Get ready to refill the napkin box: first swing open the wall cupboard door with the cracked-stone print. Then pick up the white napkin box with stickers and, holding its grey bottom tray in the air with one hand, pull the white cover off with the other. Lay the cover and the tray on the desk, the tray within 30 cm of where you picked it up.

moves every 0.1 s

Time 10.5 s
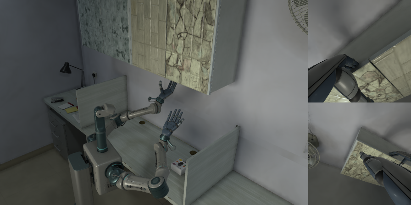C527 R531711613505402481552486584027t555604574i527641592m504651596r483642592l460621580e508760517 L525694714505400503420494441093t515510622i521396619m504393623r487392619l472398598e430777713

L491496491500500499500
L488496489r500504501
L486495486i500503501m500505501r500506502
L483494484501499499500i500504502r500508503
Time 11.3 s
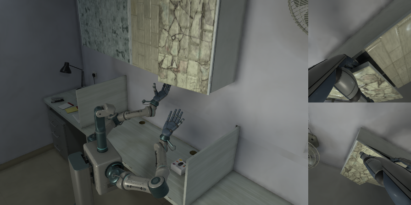C527 R531711613505402481552486584027t555604574i527641592m504651596r483642592l460621580e508760517 L513693700503400502423496436093t515510622i521397619m504396623r488394619l472398598e425776714

L473498457502495497500e505501498
L474499454502495497500r500502501e509499496
L477500452502495497500r500502501e513496494
L481501452501495498500r500500499e519496491
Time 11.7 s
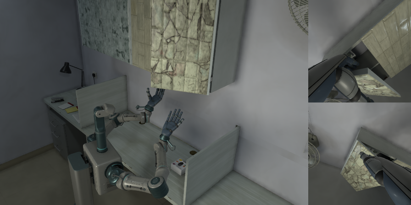C527 R531710612504402481552486584027t555604574i527641592m504651596r483642592l460621580e508760517 L502693680500400500428501430093t515510622i521396619m504395623r488397621l472398598e428775713

L485501453501495498500r500501500
L487501453502495498500r500498499
L491500458502495498500r500500499
L494500465501496498500r500499499
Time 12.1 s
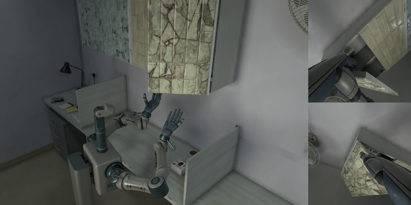C527 R531711612505402481552486584027t555604574i527641592m504651596r483642592l460621580e508760517 L497693661498400497434504425093t515510622i521396619m504395623r488396620l472398598e438773707

L497501477
L498501486
L499500494500499500500r500499500
hold
